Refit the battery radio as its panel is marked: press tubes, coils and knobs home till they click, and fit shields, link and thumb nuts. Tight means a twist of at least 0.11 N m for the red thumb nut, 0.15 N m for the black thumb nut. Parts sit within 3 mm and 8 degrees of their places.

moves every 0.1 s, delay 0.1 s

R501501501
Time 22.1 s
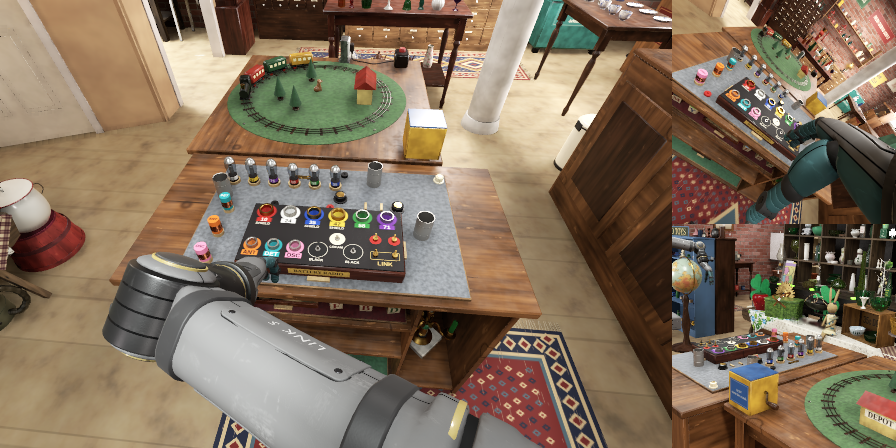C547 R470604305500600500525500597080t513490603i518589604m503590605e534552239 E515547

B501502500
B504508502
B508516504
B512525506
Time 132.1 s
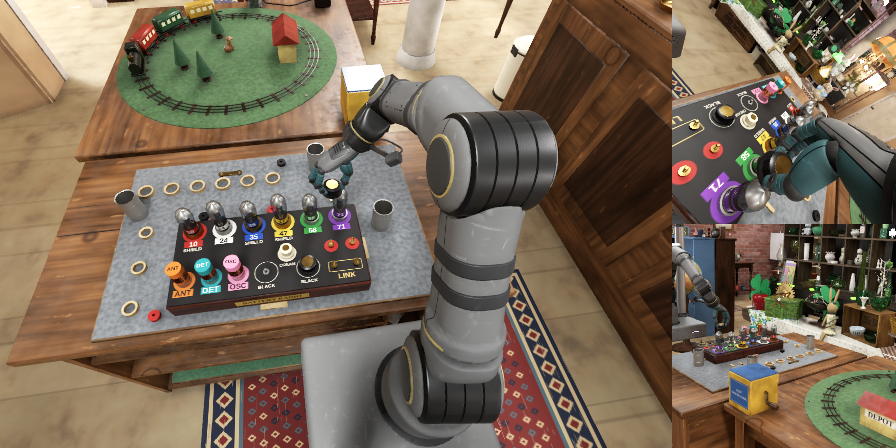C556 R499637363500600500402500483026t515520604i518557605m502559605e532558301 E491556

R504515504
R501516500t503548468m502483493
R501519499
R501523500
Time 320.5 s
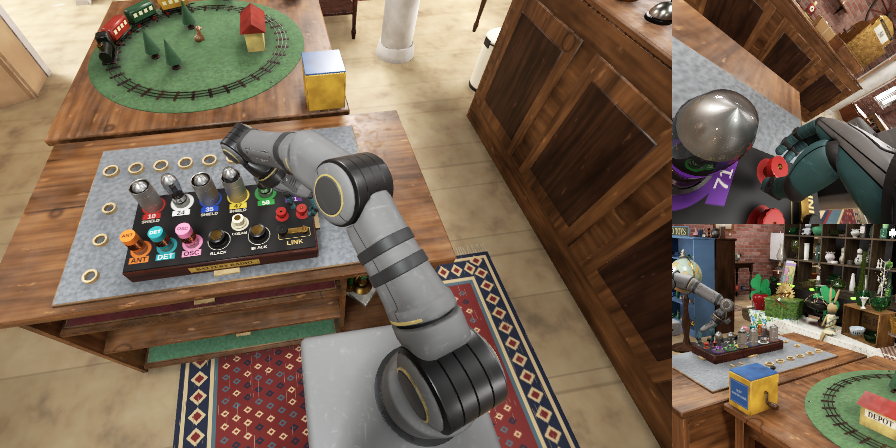C556 R478662367500600500600500492031t512517605i518561605m503561605e505585318 E491556

R500500500500430500500
R500500500500430500500
R500501499500430500500
R500501498500430500500
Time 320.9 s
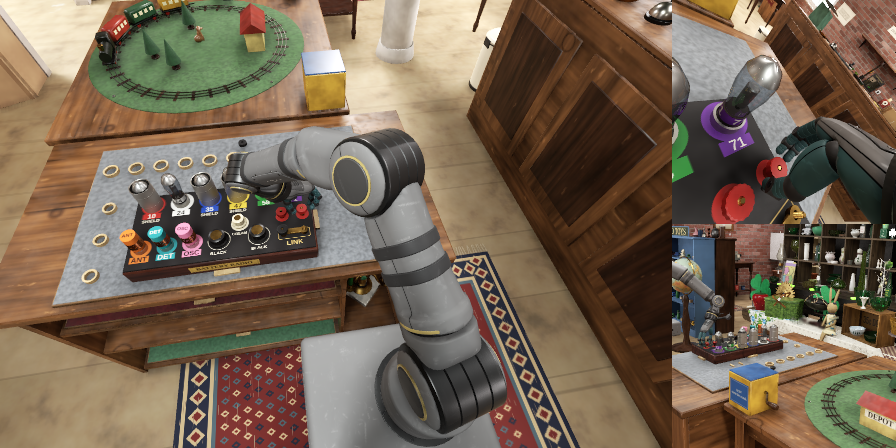C556 R477661367500600500575500566032t512517605i518562605m503561605e512570311 E491556

R500502498500430500500
R500502498500430500500
R500502498500430500500
R500501498500432500500
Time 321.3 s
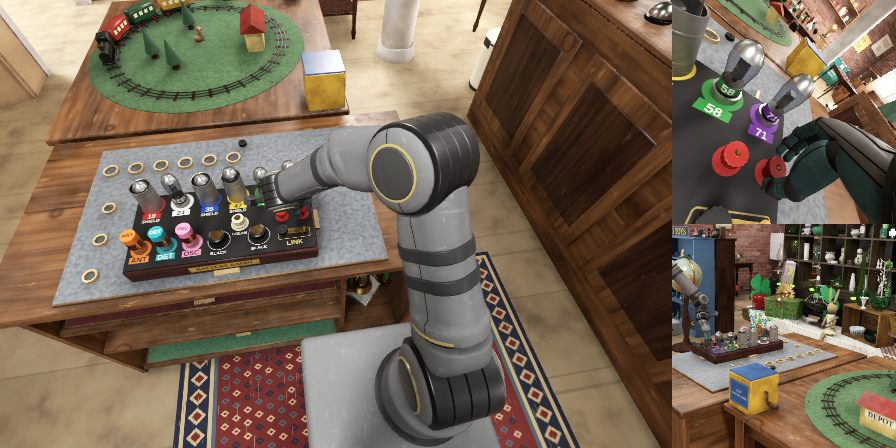C556 R477661367500600500506500600032t512517605i518562605m503561605e522561305 E491556

R501501498500445500500
R501501499500460501500
R501502500500472501500e504497496
R501503500500477501500e486496491
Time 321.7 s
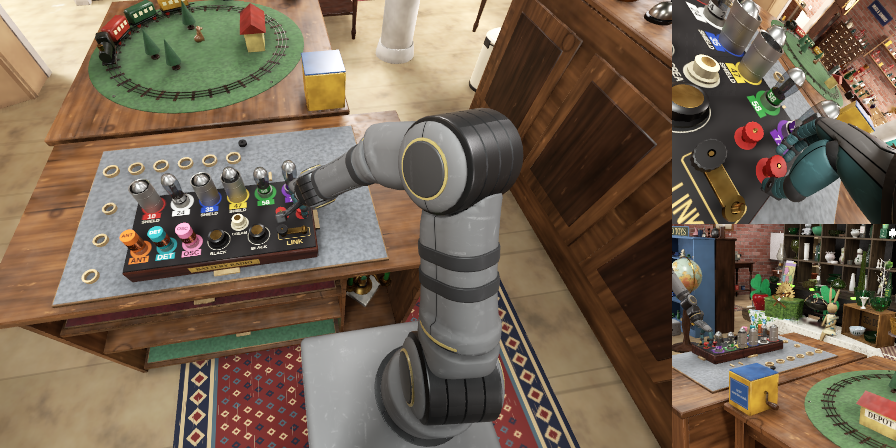C556 R477661366500600500454500589032t512517605i518562605m503561605e527559303 E491556

R501502500500478500500
R500502500500478500500
R501502499500469500500
R501503499499454500500
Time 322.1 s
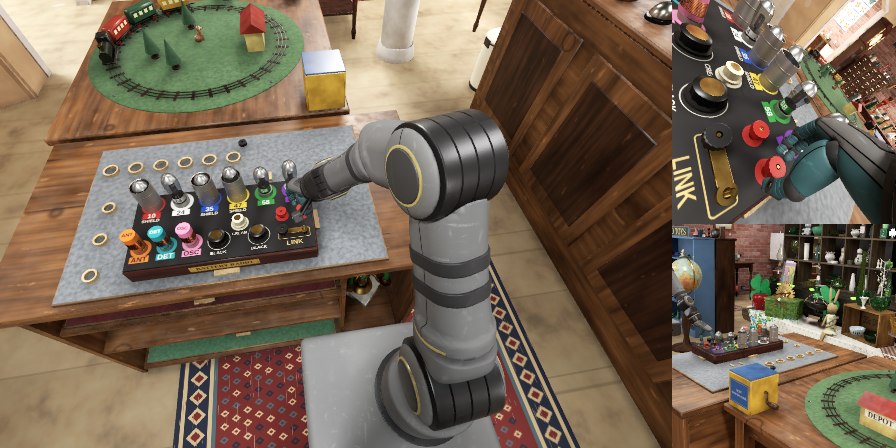C556 R477661367500600501431500573032t512517605i518562605m503561605e522559301 E491556

R502502499499441500500
R503502499499433500500
R503502499499431500500
R503502499499430500500t500502500m500499500
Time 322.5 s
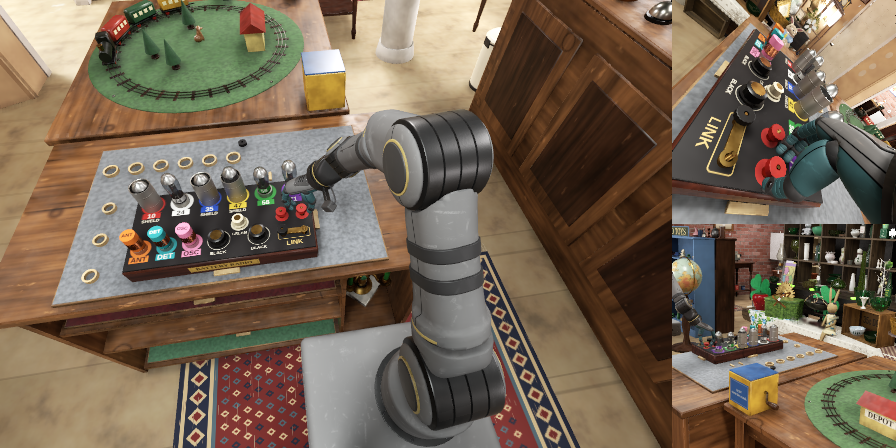C556 R477661366500600501401500511032t512517605i518562605m503561605e523565310 E491556

R503502499499430500500t500506500i500495500m500495500
R503502499500430500500
R503501499500437500500t500505500m500495500
R502501500500448500500t501500500i500495500m500495500
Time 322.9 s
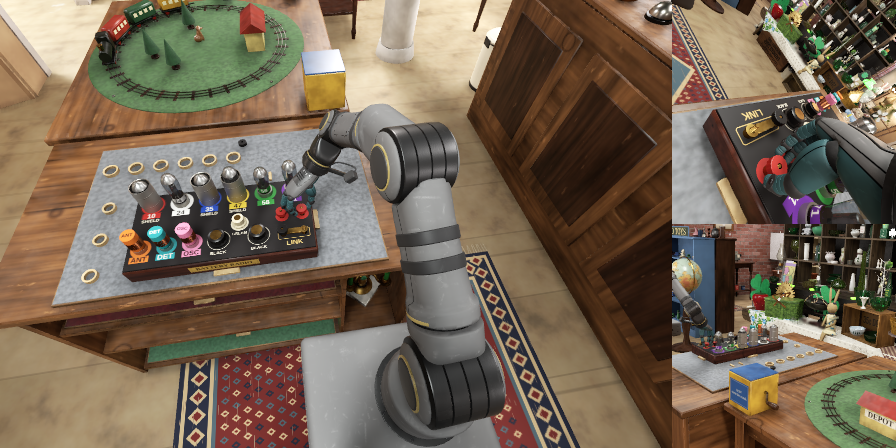C556 R477661366500600501422500437022t513522605i518557605m503557605e520579320 E491556

R501501500499472500500t500499500i500495500m500495500
R500501500499499500500i500497500m500500499
R501501500500527500500t500506499i499499499m500500499
R500501500500548500500t500511498i499497499m500499499e513463481
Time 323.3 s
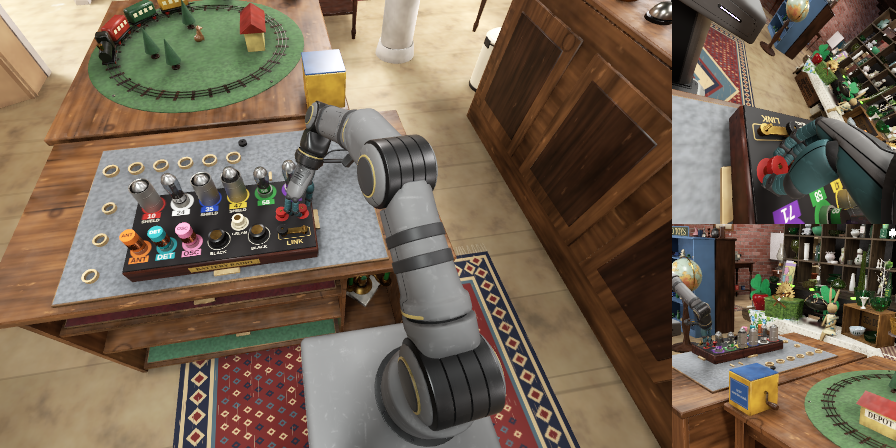C556 R477661366500600500432500427021t513521605i518555605m503555605e519582322 E491556

R500500500500562500500t501512497i499496498m500497499
R500500500500568500500t501508498i500496499
R500500500500571500500t501509498i500496499
R500500501500571500500t501510497i500495499m500497499
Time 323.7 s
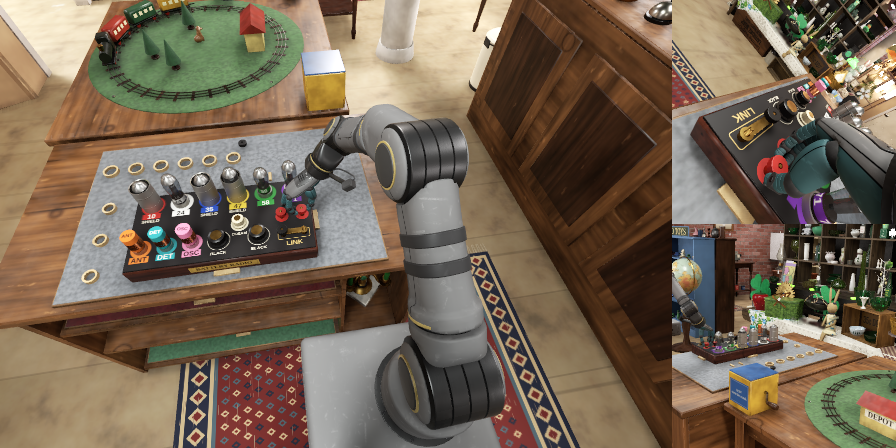C556 R477662366500600500401500490020t513522605i518555605m503555605e523568313 E491556

R500500501500571500500t501511497m500496499
R500501501500570500500t501512497
R501501501500569500500
R501501501500567500500e501488483
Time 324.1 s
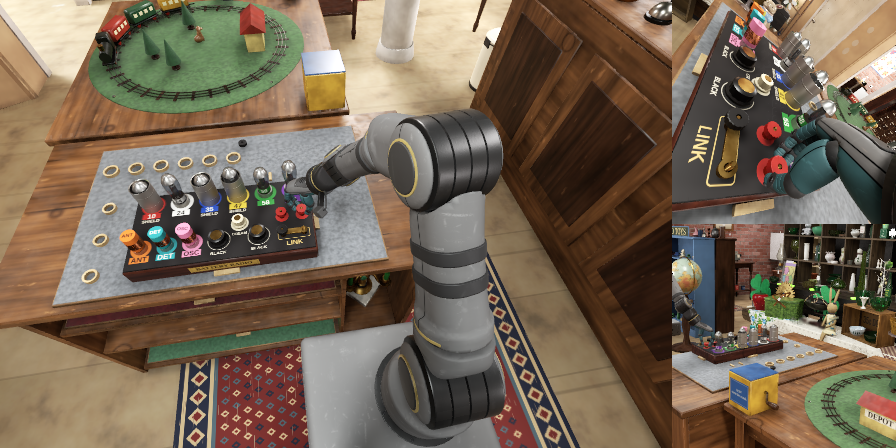C556 R477662366500600500423500564019t513522604i518554605m503554605e523560304 E491556

R502501501500567500500
R502501501501568500500
R501502500501569499500
R501501501500570499500
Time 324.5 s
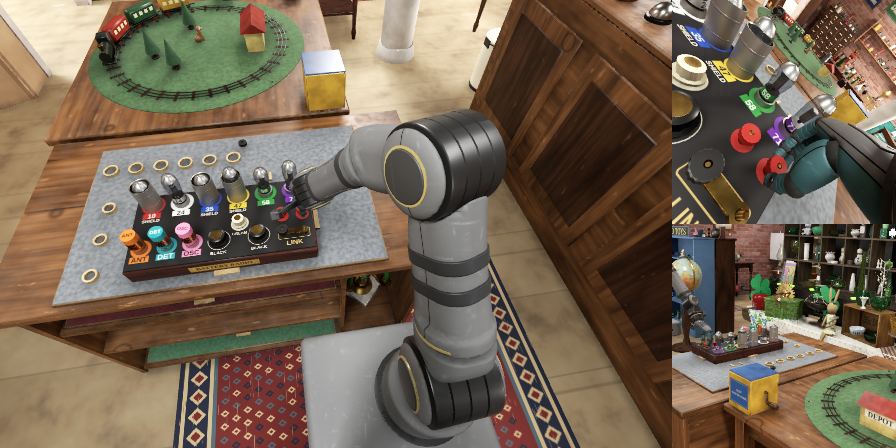C556 R477662367499600500490500599019t513522605i518554605m503554605e520559302 E491556

R501501501500570499500
R502501501500570500500
R502501500500570499500
R502501500500571500500
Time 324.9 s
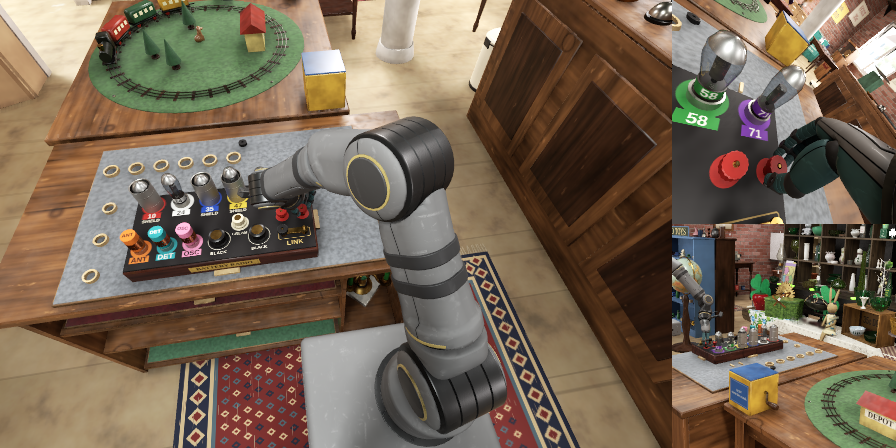C556 R477662367500600500564500577019t512522605i518554605m503554605e511567307 E491556

R502502500499571500500
R502502500499570500500
R502501500499570499500
R502501500499570499500
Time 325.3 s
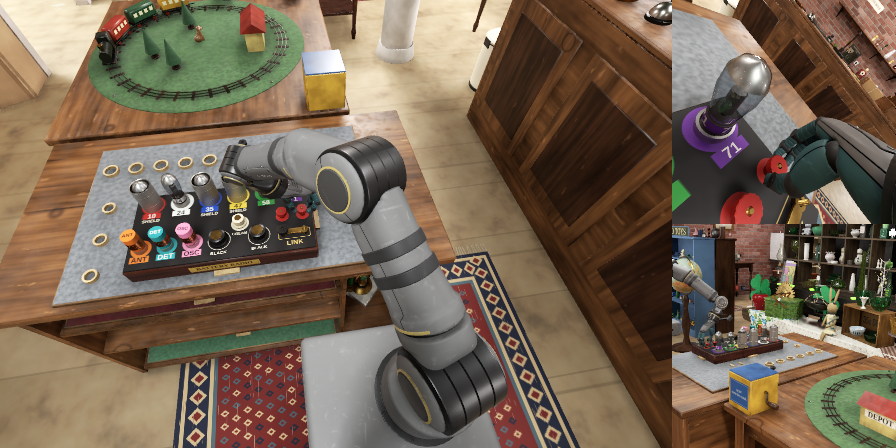C556 R477662367500600500600500507019t512522605i518554605m503554605e504581315 E491556

R502501499500565499500t501507498i499497499m500499499
R502501499500554500500t500501500i500499500m500499500
R502501499500539500500t500499500i500501500m500501500
R501501500500523500500t500499500i500502500m500502500e505517508
